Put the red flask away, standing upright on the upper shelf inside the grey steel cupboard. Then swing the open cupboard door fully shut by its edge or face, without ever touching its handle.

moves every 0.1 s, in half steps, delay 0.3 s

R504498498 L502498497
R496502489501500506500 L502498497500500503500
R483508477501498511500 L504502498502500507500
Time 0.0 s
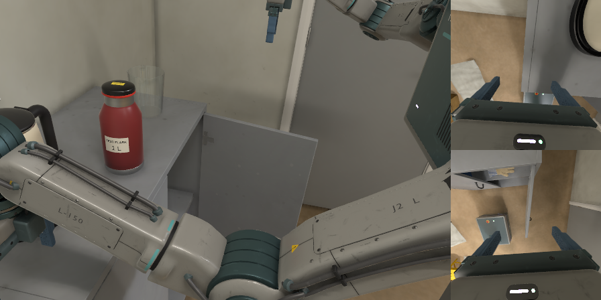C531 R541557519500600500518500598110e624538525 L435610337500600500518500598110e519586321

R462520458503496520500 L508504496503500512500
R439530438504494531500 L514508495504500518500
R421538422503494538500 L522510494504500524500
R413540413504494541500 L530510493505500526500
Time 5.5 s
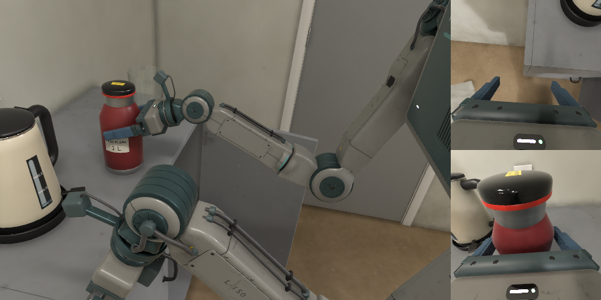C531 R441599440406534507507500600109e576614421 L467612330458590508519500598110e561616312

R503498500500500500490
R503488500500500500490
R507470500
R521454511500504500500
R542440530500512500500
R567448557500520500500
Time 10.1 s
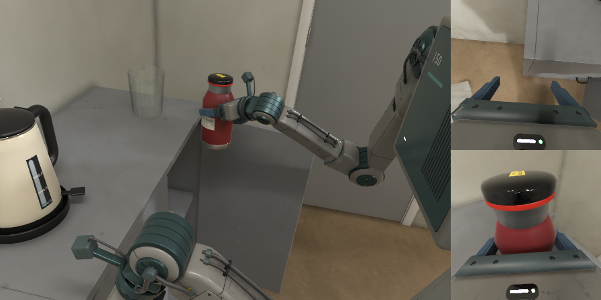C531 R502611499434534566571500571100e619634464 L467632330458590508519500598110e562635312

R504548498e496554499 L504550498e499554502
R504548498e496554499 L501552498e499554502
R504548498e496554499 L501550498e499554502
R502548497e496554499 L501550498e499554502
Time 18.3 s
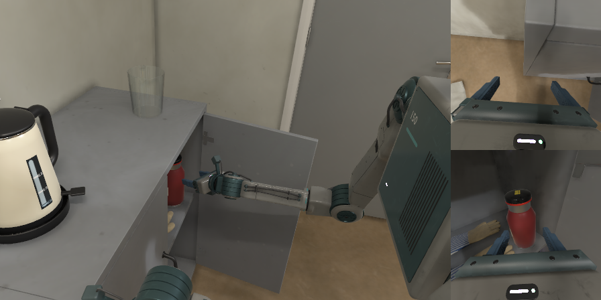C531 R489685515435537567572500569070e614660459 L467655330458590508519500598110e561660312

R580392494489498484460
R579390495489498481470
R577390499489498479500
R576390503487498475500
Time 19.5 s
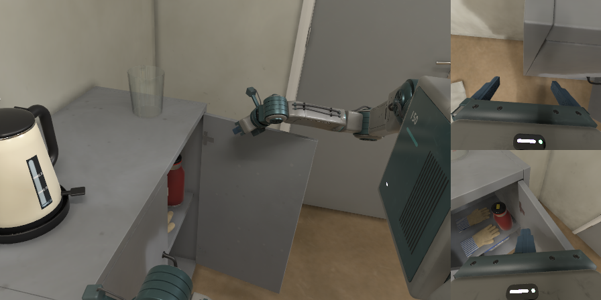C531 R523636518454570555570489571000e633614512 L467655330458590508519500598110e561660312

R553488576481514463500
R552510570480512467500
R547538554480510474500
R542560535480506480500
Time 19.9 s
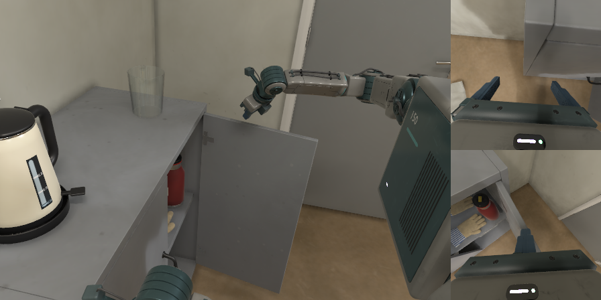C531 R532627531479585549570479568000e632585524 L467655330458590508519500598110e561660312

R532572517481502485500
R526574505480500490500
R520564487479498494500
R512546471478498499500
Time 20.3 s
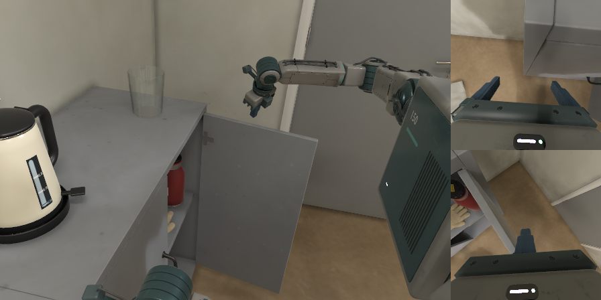C531 R539634539494592539570476567000e633583524 L467655330458590508519500598110e561660312

R502524451479496501500
R492508438479494504500
R484498429480490507500
R477496424478488509500
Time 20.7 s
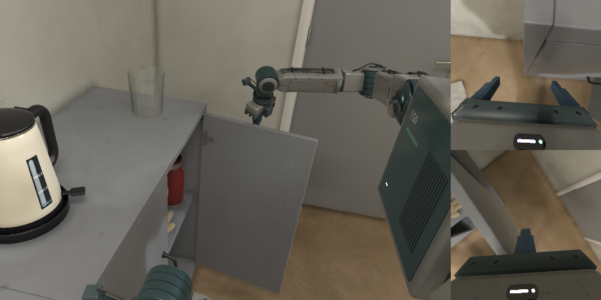C531 R542645538497596527569482570000e634586523 L467655330458590508519500598110e561660312

R468494420480488513500
R461496417483486515500
R452496415487486520500
R442498415487484523500
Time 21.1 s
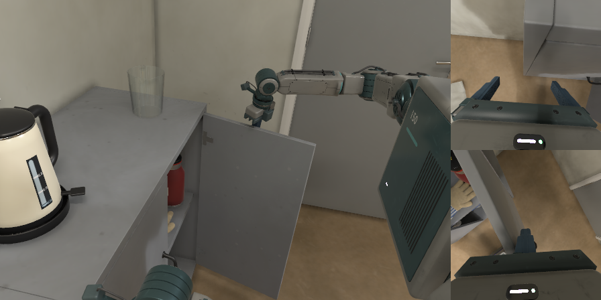C531 R540646528493598517566492575000e634588523 L467655330458590508519500598110e561660312

R434496419490484525500
R425496420491484528500
R419496428492484530500
R414496434492484530500
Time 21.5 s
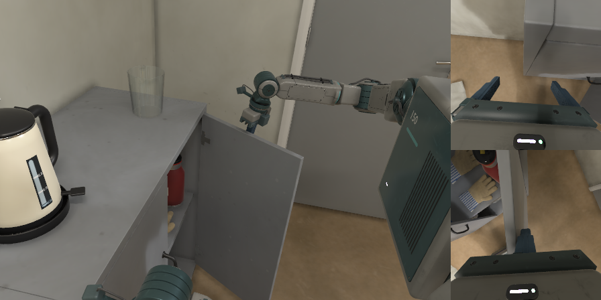C531 R532646515482598508560505580000e631600519 L467655330458590508519500598110e561660312

R411496439492484530500
R409496445494484531500
R411496449495486529500
R414494454496488528500
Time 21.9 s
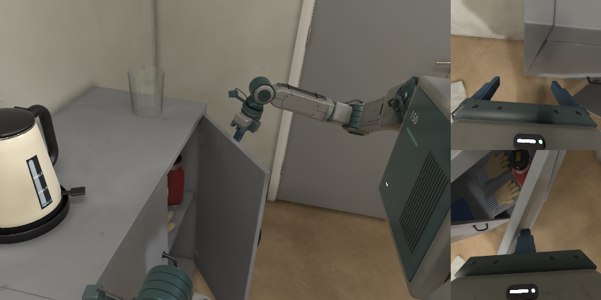C531 R517645502465594499549519585000e621621509 L467655330458590508519500598110e561660312

R422494460497490523500
R430496463499490522500
R436496468498492519500
R444496472498492516500
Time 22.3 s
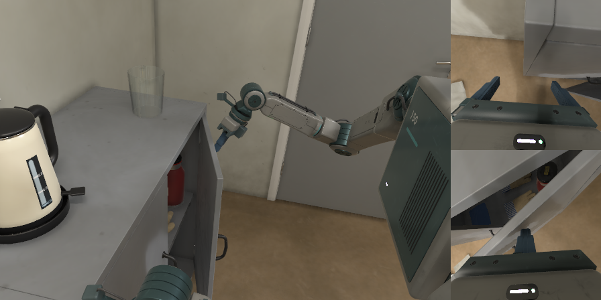C531 R502645494451587493539529588000e611633499 L467655330458590508519500598110e561660312

R448494475499494514500
R453496479499494514500
R458496483499494512500
R465496486500496510500
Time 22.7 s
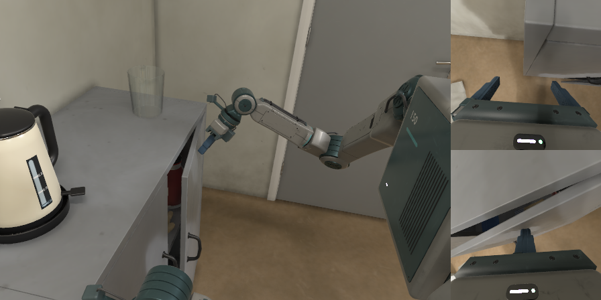C531 R491645489443581490531533589000e604639492 L467655330458590508519500598110e561660312

R477496490
hold
hold
L498500496500500500500
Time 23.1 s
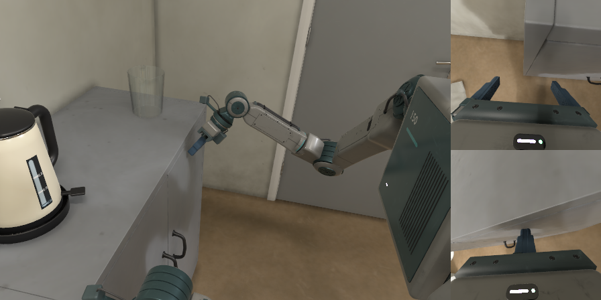C531 R485645487438578488527535590000e600642488 L467655330458590508519500598110e561660312

R489496494
hold
R498492493499498504540
R511486489499498504540
R534476486499500504540
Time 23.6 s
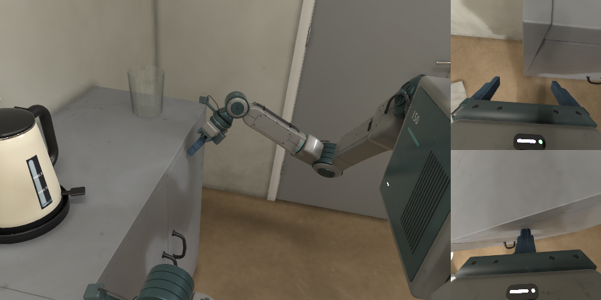C531 R485645487438578488527535590000e599642488 L467655331458590508519501598110e561660312

R562466482499500502540
R585460485500500500540 L504496498
R593456484500500500540
R583460484500500500540
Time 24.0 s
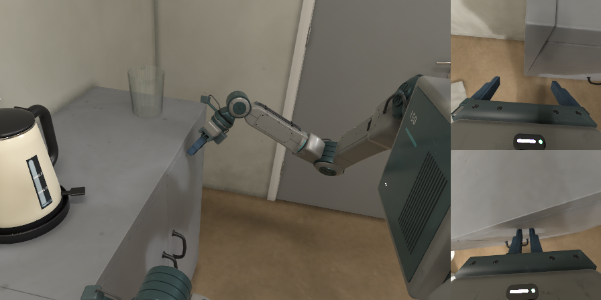C531 R487643485437577487526536590025e602641489 L466655330458590508519500598110e561660312

R566468483500498500535
R545478487 L500500497
hold
R512492494
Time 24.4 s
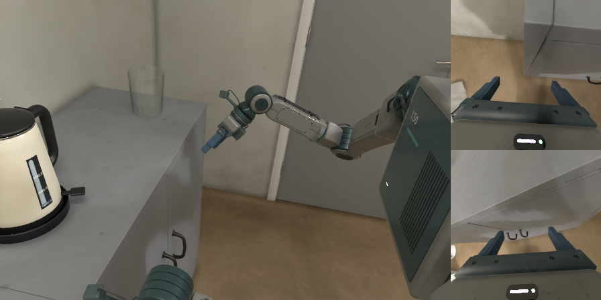C531 R502636483437577488526535590110e619629503 L467655330458590508519501598110e561660312

hold
hold
hold
hold
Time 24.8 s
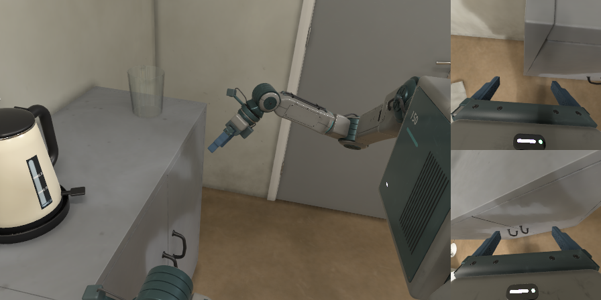C531 R505635482437577487525536590110e622625506 L467655330458590508519501598110e561660312

hold
hold
L501498498
hold
hold
R503496500
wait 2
R501498498
hold
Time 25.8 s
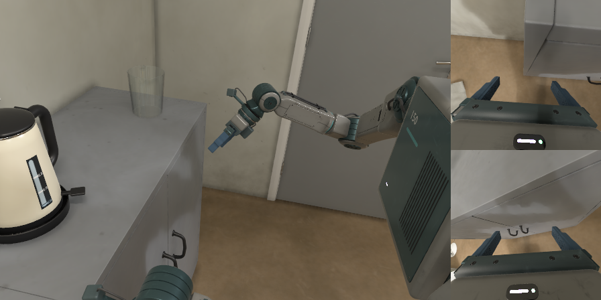C531 R505635482437577487525536590110e623625507 L467655330458590508519501598110e561660312

hold
hold
hold
hold
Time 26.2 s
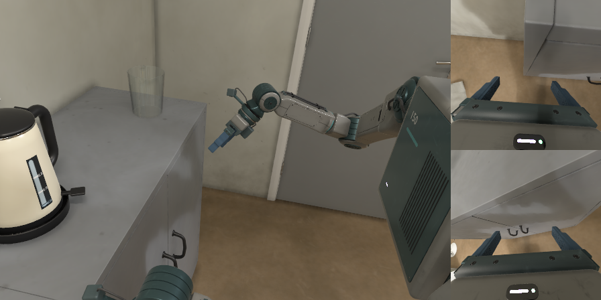C531 R505635482437577487525536590110e623625506 L467655330458590508519501598110e561660312

done
